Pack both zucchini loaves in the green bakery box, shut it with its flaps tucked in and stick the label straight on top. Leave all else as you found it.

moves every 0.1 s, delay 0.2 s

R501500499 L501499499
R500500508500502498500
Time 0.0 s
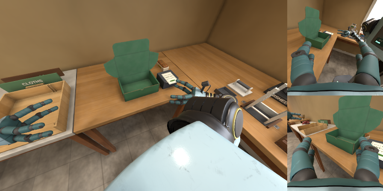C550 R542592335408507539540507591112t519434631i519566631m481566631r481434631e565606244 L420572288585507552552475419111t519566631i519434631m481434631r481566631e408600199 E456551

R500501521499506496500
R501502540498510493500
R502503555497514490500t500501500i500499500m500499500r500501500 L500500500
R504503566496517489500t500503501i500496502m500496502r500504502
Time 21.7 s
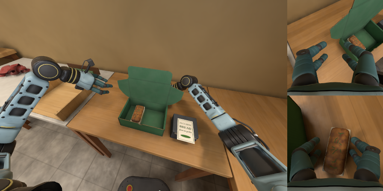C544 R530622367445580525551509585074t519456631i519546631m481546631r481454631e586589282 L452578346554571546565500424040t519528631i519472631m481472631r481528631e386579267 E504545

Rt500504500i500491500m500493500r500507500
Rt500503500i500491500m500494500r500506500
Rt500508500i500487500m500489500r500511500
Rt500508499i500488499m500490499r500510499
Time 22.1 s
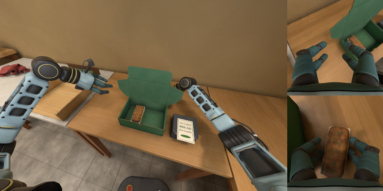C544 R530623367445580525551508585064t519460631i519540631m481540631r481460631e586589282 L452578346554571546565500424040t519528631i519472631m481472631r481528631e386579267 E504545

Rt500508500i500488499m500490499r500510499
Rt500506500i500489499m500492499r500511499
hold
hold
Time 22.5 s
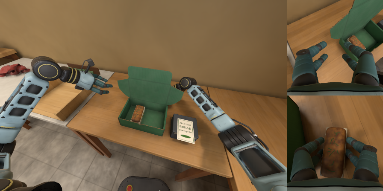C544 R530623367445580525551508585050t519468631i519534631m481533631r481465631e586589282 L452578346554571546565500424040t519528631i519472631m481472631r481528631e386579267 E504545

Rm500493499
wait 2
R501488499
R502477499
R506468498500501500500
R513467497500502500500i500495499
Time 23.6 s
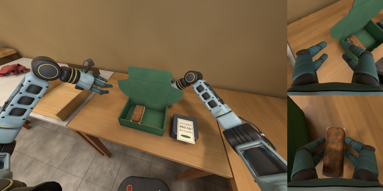C544 R537611366447580528556508583045t519469631i519531631m481531631r481466631e592586281 L452578346554571546565500424040t519528631i519472631m481472631r481528631e386579267 E504545

R568482471500514500500e545495462
R565479465500514500500e546491457
R562474458500514501500
R558472455499514501500
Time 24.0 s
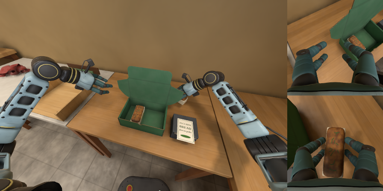C544 R559605359452580537568507573045t519470631i519530631m481531631r481467631e606585269 L452578346554571546565500424040t519528631i519472631m481472631r481528631e386579267 E504545

R550474458499512501500
R539479465498509501500
R524487477
R512493488499503500500
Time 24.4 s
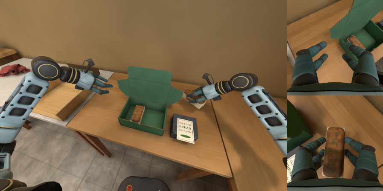C544 R576597347457579543577508563044t519470631i519530631m481531631r481467631e618580253 L452577346554571546565500424040t519528631i519472631m481472631r481528631e385579267 E504545

hold
R500499498
hold
hold
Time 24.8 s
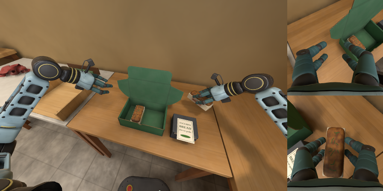C544 R579596344458580544579508561044t519470631i519530631m481531631r481467631e621578250 L452578346554571546565500424040t519528631i519472631m481472631r481528631e386579267 E504545

B498503498
B493511492
B485524484
Rt500502499 B477537476
B472546470
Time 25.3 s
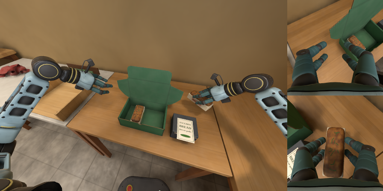C544 R578596343458580543579509561044t519470631i519530631m481531631r481467631e618578247 L451578346553571545565500424040t519528631i519472631m481472631r481528631e383579266 E504545

B469552466
Rt500501500 B468554465
B468552466
B472546469
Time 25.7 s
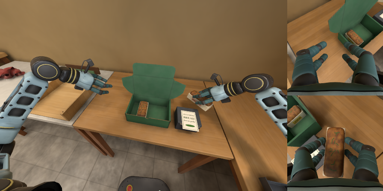C544 R578596344458580544579508561044t519470630i519530631m481531631r481467631e618578247 L451577346554571546565500424040t519528631i519472631m481472631r481528631e383579267 E504545

B477538475
B484526482
B491513491
hold
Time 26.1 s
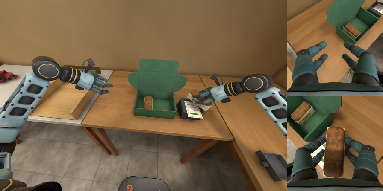C544 R579595344458580544579508561044t519470630i519530631m481531631r481467631e621578250 L452578346554571546565500424040t519528631i519472631m481472631r481528631e386579268 E504545

hold
hold
hold
hold
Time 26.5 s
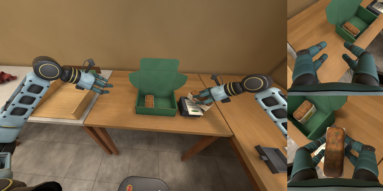C544 R578596344458580543579509561044t519470630i519530631m481531631r481467631e620578250 L451578346554571546565500424040t519528631i519472631m481472631r481528631e385579267 E504545

R499498498
hold
hold
hold
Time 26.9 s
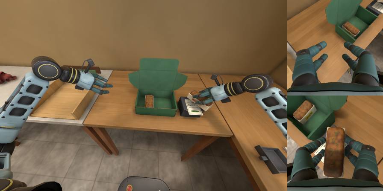C544 R579596344458580544579508561044t519470630i519530631m481531631r481467631e621578250 L452578346554571546565500424040t519528631i519472631m481472631r481528631e386579267 E504545

hold
R487497501500505500500 L503499505501503500500
R473496505500510500500 L507499514502507500500i500501500m500501500r500499500
R455496510500517500500 L512499525503512499500t500495499i500508498m500508498r500492498
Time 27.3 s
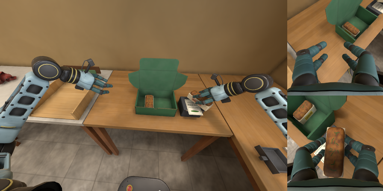C544 R578596344458580544580508560044t519470630i519530631m481531631r481467631e620578250 L452577346554571545564500423040t519528631i519472631m481472631r481528631e386579267 E504545

R443497513500521500500 L514498534504515499500t500496500i500505500m500505500r500496500
R436498515500524500500 L518498540505519499500t500497500i500505499m500505499r500495499
R434499515501525499500 L521497545507521499500t500490498i500515496m500515496r500485496
R436501515501524499500 L524498547508523498500t500497499i500504499m500504499r500496499
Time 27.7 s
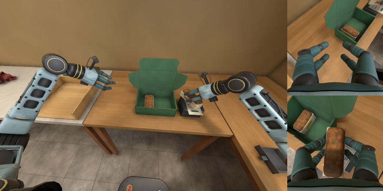C544 R560595348471580552592508539044t519470630i519530631m481531631r481467631e615582259 L457577358562569538549503413030t519524631i519478630m481478630r481522630e393581277 E504545

R439503514501523499500 L524498547509524498500t500490497i500515495m500515495r500485495
R444505514501522500500 L522498542509522498500t500503501i500493502m500493502r500507502
R449506513501520500500 L519498535509519499500t500503502
R457506511502518500500 L515498526508515499500
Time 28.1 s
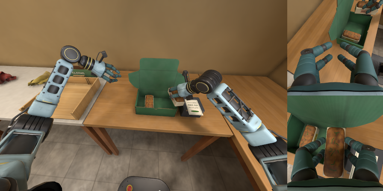C544 R541597354486580558599507514044t519470630i519530631m481531631r481467631e601587273 L464577372572564526525510404017t519519629i519485629m481485629r481515629e406578291 E504545

R465506509501514500500 L511499519507511499500t500502501
R478504505501509500500 L506499511505507499500r500502501
hold
hold
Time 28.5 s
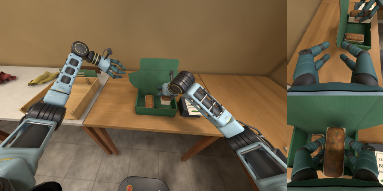C544 R531599357495580560600507500044t519470630i519530631m481531631r481467631e588588281 L468576378576562521514516402027t519522631i519478630m481478631r481522631e415573297 E504545

R500499499
hold
hold
R500511498500501500500
R500524498e503507493
